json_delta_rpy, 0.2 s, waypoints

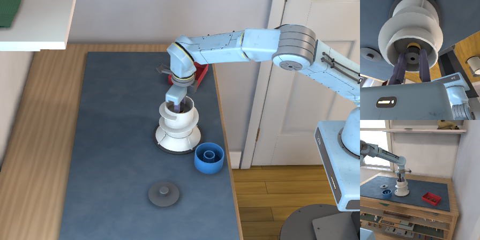R 648 -85 152, 0 0 -100, -46 -89 0, 27. Base. Camera 732 1052 1158, -5 -72 -69, -100 4 4

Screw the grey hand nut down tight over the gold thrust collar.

{"arm": {"position": {"x": 0.3, "y": -0.2, "z": 0.0}, "grip": 0.54}, "base": {"forward": -0.1, "left": 0.0, "turn_left": 0.0}}
